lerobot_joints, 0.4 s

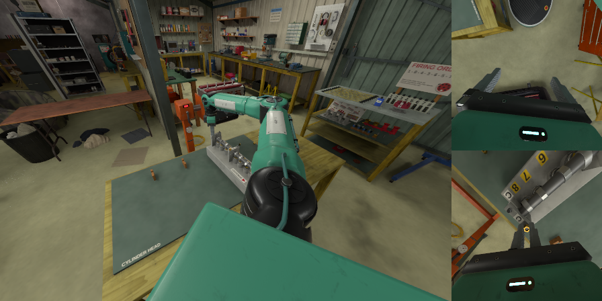R joints 95 82 -102 66 -87 84 136, 491 -771 181, -1 0 -100, -46 89 0, 11. L joints 159 56 -116 111 -43 109 -91, 377 296 575, -1 0 -100, -57 82 0, 110. Torso joints 727. Base. Head -66 38. Camera 88 -80 671, 32 -71 -62, -91 -41 0
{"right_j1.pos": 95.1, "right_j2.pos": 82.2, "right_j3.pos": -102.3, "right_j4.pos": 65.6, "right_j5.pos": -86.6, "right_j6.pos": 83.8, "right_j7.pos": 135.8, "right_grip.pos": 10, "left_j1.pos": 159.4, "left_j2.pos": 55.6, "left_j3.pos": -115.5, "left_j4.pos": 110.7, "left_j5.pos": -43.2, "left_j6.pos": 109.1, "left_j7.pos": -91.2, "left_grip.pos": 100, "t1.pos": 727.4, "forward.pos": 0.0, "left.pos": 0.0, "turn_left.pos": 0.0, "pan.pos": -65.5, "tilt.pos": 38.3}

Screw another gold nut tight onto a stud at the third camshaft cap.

{"right_j1.pos": 98.4, "right_j2.pos": 82.0, "right_j3.pos": -106.3, "right_j4.pos": 65.7, "right_j5.pos": -85.7, "right_j6.pos": 83.2, "right_j7.pos": 146.7, "right_grip.pos": 24, "left_j1.pos": 159.3, "left_j2.pos": 55.6, "left_j3.pos": -115.3, "left_j4.pos": 110.6, "left_j5.pos": -43.2, "left_j6.pos": 109.2, "left_j7.pos": -91.1, "left_grip.pos": 100, "t1.pos": 727.0, "forward.pos": -0.1, "left.pos": -0.2, "turn_left.pos": 0.0, "pan.pos": -65.4, "tilt.pos": 38.3}
